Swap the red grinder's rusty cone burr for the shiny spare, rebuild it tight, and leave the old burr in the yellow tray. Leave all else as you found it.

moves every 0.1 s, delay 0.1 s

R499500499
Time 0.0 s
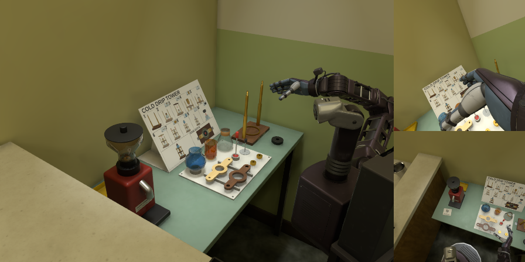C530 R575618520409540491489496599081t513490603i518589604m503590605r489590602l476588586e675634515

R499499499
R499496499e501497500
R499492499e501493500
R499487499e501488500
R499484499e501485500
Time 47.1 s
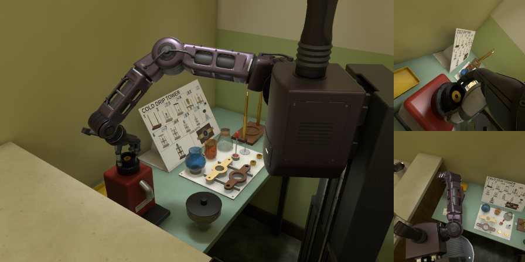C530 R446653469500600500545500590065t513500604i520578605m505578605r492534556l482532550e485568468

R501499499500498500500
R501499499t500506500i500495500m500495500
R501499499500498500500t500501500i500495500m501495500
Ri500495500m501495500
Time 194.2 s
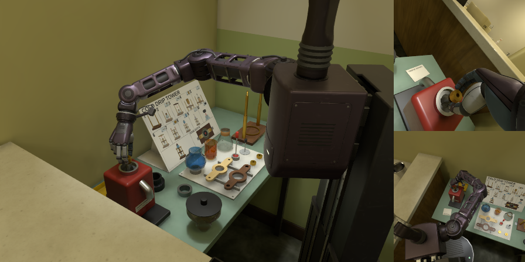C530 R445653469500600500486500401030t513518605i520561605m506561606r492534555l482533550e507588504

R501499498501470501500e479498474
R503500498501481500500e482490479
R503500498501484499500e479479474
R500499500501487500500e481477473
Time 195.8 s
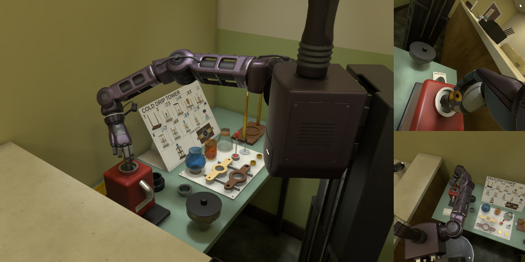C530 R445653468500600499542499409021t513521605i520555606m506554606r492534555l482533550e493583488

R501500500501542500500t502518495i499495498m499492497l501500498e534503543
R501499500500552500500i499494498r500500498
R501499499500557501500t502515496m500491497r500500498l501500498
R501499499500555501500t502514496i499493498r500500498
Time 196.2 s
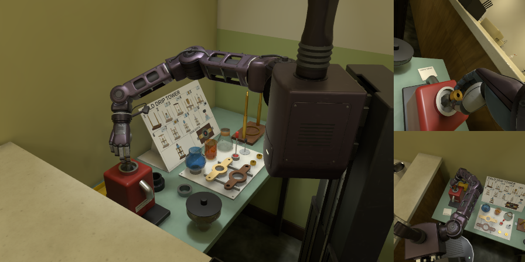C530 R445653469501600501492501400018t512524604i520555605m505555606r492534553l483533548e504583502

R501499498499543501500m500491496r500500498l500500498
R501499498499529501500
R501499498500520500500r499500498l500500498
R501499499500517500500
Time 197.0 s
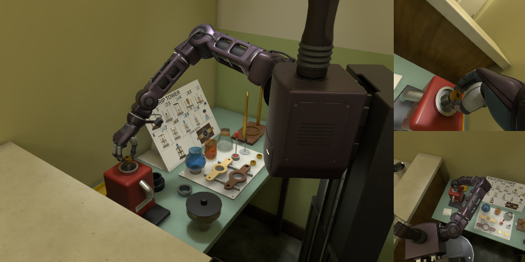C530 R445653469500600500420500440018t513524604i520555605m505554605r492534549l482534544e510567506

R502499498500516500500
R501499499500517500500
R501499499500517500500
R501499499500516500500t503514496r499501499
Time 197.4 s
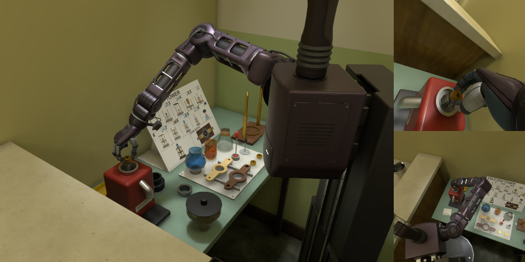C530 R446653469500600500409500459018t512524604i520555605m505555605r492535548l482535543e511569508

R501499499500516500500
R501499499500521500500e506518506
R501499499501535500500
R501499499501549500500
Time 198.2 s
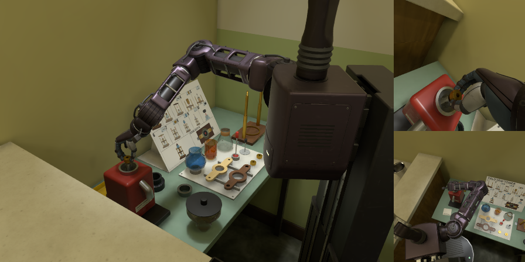C530 R446653469500600500413500550018t513524604i520555605m505554605r491536547l482535543e506580504

R501499499501558499500
R501499499501558499500e465468441
R501498500501558500500e471472441
R500498500501556500500e479486448
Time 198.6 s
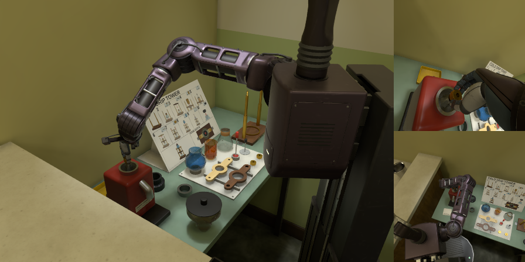C530 R446653469500600499474501596018t514524604i520555605m505554605r491536547l482535543e492572486

R500499500501548500500e485496457
R501499500500536500500e490499468
R501498499500520500500m500493498
hold
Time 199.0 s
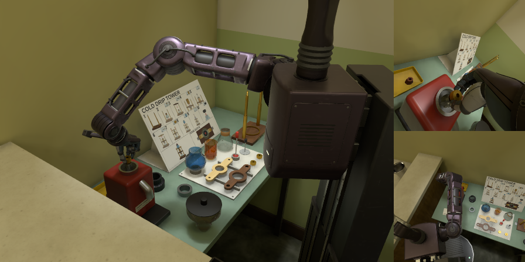C530 R446653469500600500539500592018t513523604i520555605m505554605r491536547l482535543e485568468

hold
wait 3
R500498500
hold
hold
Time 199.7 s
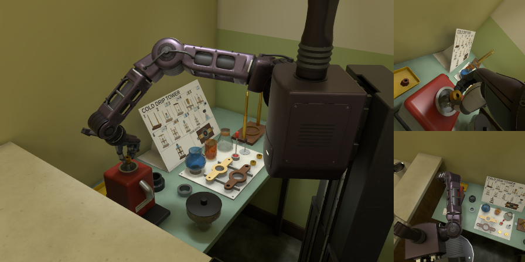C530 R445653469501600500544500590018t513523604i520555605m506554606r491536547l482535543e485569467

Rt501514496
R501499500500499501500t501506499i500497500m500497499
Rt500499500i500501500m500501500
R500498500500496500500t500498500i500503500m500503500
R500499499500485500500t500496500i500505500m500505500
R501499499500471500500i500504500
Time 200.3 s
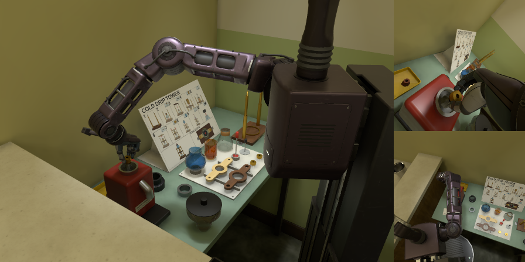C530 R445653469500600500542500591022t513521605i520556605m506556606r491536547l482535543e485568467

R502499499500457500500i500502500m500504500
R502499499500448500500r500499504l501498502e511484525
R502500498500443500500i500501500r500499503l500498504e516494540
R502500498500442500500r501498504e522509554
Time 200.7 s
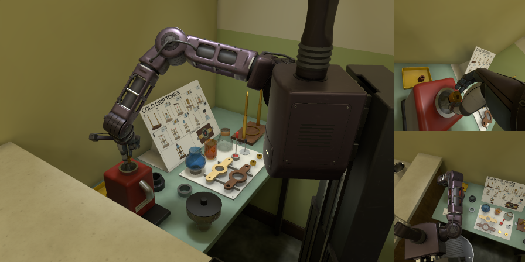C530 R445653469500600500491500600029t513518605i520559605m506561606r491535548l482534543e488562473

R501500499500443500500r500499504l500500502e530519562
R500499499499443501500r500500504l501500501e537526563
R500499499499443501500l501500501e541529557
R501499499500443501500r500500502l500500501e543529549
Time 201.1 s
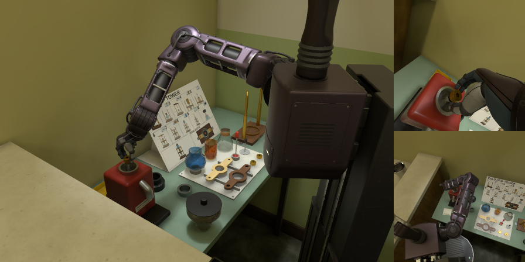C530 R446653469501600500422501563030t513518605i520560605m506561606r492534553l482533547e499568495

R501500501500443501500l500500501e539524538
R500500501500445501500l500500501
R499499501499457501500l500500501
R499499499499470500500l500500502
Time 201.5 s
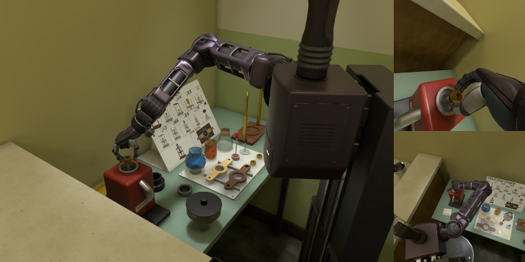C530 R446653469501600501401501490030t513518605i520560605m506561606r492534555l482533548e513576510

R500499499500477500500
R500499500500479500500e492485492
R500500501500479501500
R499500500500476501500
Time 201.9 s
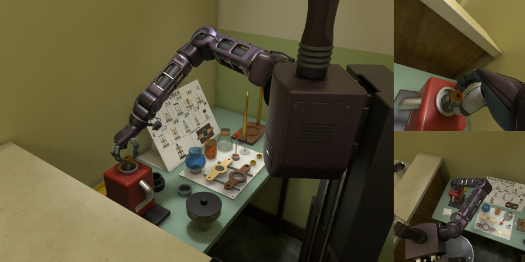C530 R446653469501600500411501454030t513518605i520560605m506561606r492534555l482533550e512570508

R500500498501472500500e511537512
R502499499500469499500
R502499500500467500500e503535501
R501499499500458500500
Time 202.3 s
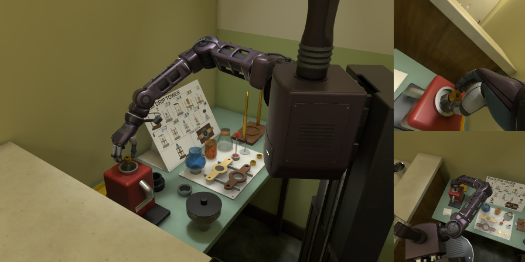C530 R445653469501600501433501426030t513518605i520560605m506561606r492534555l482533550e514580510

R501500498500449500500
R500499497499443501500e468514468
R501499498499444501500
R501499498500458500500e470501465
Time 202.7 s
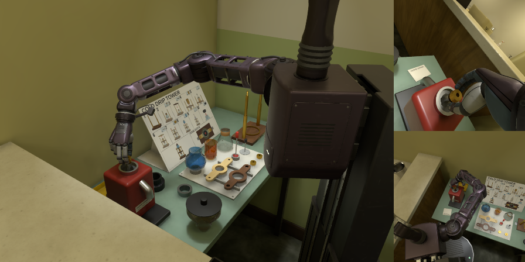C530 R445653469500600500490500400030t513518605i520560605m506561606r492534555l482533550e506589503

R502499498501474500500e480495476
R502499499501483500500e482485479
R502500499501485500500e481479476
R500499500501488500500e480478473
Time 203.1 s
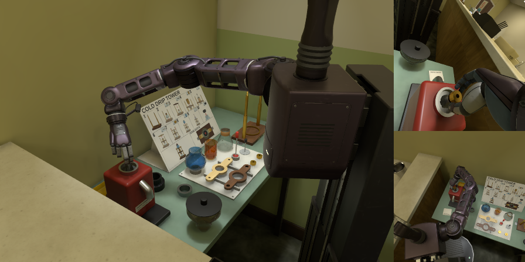C530 R446653468500600499534499406030t513518605i520560605m506561606r492534555l482533550e497588493

R499498500501493501500
hold
hold
hold
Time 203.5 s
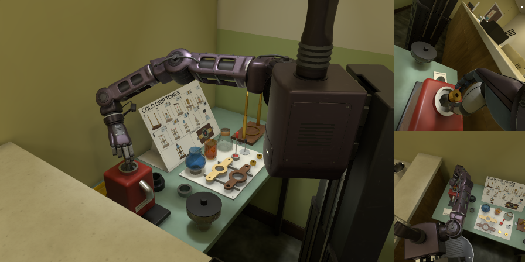C530 R445653469500600500545500411030t513518605i520560605m506561606r492534555l482533550e492582486

R501499499
hold
hold
R501500498
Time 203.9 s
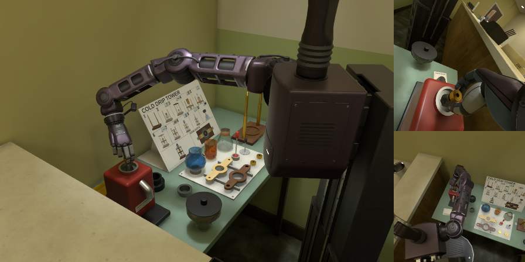C530 R445653469500600500545500411030t513518605i520560605m506561606r492534555l482533550e492582486

hold
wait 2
Rt500506499i500496500m499494499
R502499498500501500500t500506499
Rt500505500i500496500m500494500
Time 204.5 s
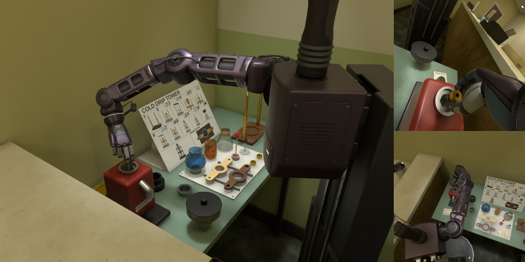C530 R445653469500600500545500411025t513521604i520558605m505558605r492534555l482533550e492582486

R502499499500502500500t500499500i500496500m500495500
Ri500496500m500495500
R501500499500504500500i500495500m500500499e503505506
R501500499500515500500i500497500e510503518
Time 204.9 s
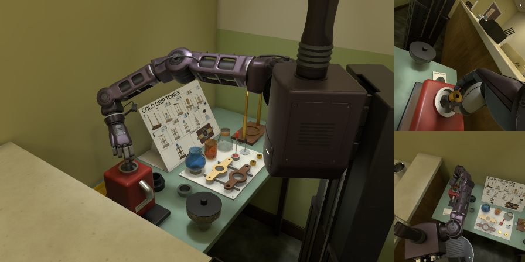C530 R445653468500600500543500410021t512520604i520554605m505554606r492534555l482533550e492581487

R501500500500528500500t501507499i499499499m500497499l501500499e521502532
R501500500501542500500t501512498i499497499m500494499r500500498l501500498e533502543
R501499500500552500500t501509498
R501499500500557501500t501509498i499494499m500493498r500500497l501500498e536494539
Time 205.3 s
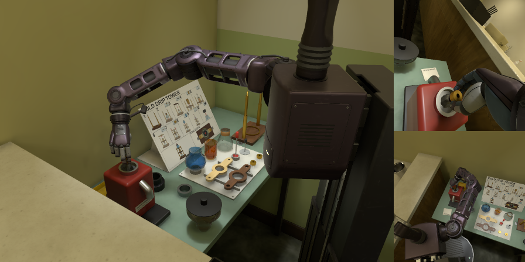C530 R445653468500600501501501400018t512523604i520554605m505554605r492534554l482533549e500582497

R501499499500555501500t501510498i499493498m500492497l501500498
R501499499500542501500t502511497i499492497m499491496r500500498
R501499499499528500500t502513496m499491496r500500498l500500498
R501499499500520500500r500500498l500500498
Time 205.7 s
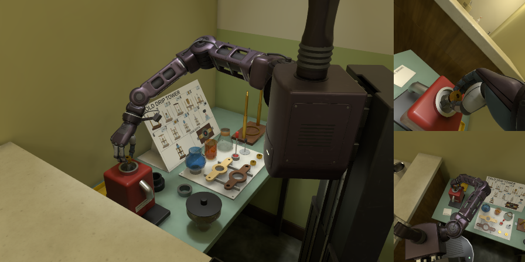C530 R445653468500600500440500420018t512523604i520553605m505553605r492533552l483533547e511578508

R501499499500518500500t502511497i499495498m500493497r500500498
R501499498500517500500t502508498i499496499m500494498r500500498l500500498
R501499499500517500500r500501498l500501498e493478491
R502499500501517500500e495483493
